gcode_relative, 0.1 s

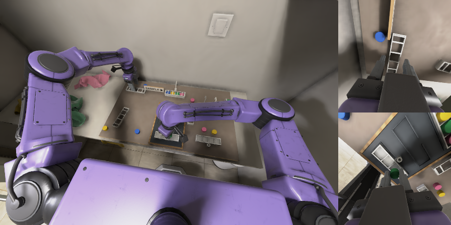R 318 39 79, 0 0 -100, 85 -52 0, 26. L 623 324 68, 0 0 -100, -100 5 0, 51. Base. Head 9 59. Camera 117 11 629, 51 8 -86, 15 -99 0

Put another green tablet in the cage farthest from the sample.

T1 G91 G1 X0.6 Y-0.3 Z-7.6 A0.0 B0.0 C0.0 S22.9
T2 G91 G1 X0.0 Y0.6 Z-6.6 A0.0 B0.0 C-0.3 S50.9
